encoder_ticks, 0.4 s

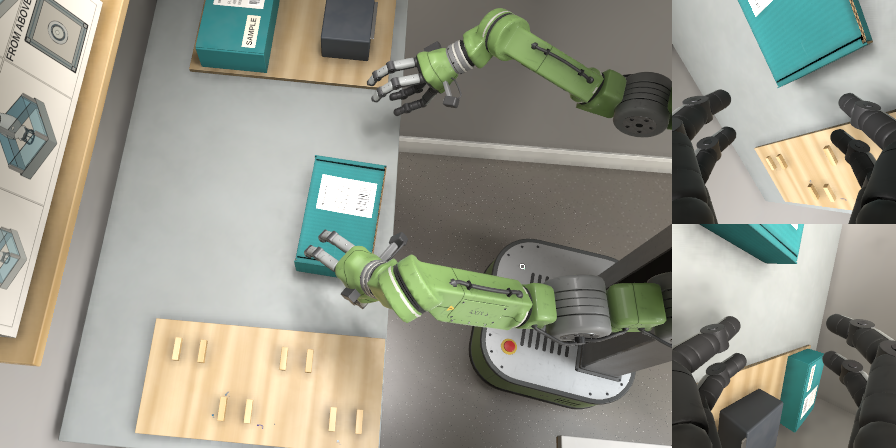R joints 5 -28 75 65 50 -76 -12, 632 -135 154, 74 37 -56, 50 26 83, 72, tips 19 -44 147, 18 44 147, -18 44 147, -18 -44 146. L joints 15 -1 77 46 61 -117 4, 638 247 195, 49 -25 -83, -74 38 -55, 90, tips 18 53 146, 18 -53 147, -18 -53 147, -18 53 146. Torso joints 743. Base. Camera 557 551 1287, 9 -33 -94, -97 -25 0
2106,1733,2899,2793,2622,1189,1910,72,19,-44,147,18,44,147,-18,44,147,-18,-44,146,2213,2034,2926,2570,2739,719,2099,90,18,53,146,18,-53,147,-18,-53,147,-18,53,146,743,0,0,2048

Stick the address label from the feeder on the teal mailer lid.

done
